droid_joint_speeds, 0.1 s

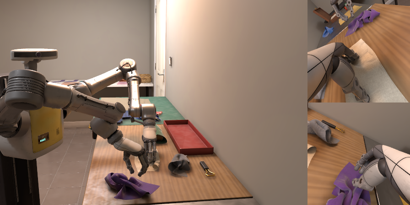R joints 111 57 -106 111 -116 51 -91, 612 -99 74, 8 8 -99, 99 8 8, 22, tips 15 31 135, 25 70 135, 7 70 135, -11 70 131. L joints 108 72 -123 127 94 -16 0, 557 187 15, 1 -1 -100, -41 91 -2, 104, tips 9 10 133, 25 -111 135, 6 -114 135, -12 -112 132. Torso joints 553. Base. Camera 990 -1066 571, -30 93 -21, 95 31 1

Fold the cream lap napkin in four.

[0.00, 0.00, 0.00, 0.00, 0.00, 0.00, 0.00, 0.78, 0.000, 0.000, 0.000, 0.000, 0.000, 0.000, 0.000, 0.000, 0.000, 0.000, 0.000, 0.000, 0.00, 0.00, 0.00, 0.00, 0.00, 0.00, 0.00, 0.04, 0.003, -0.021, -0.006, 0.000, 0.000, 0.000, -0.001, 0.021, -0.001, 0.000, 0.000, 0.000, 0.000, 0.000, 0.000, 0.00]
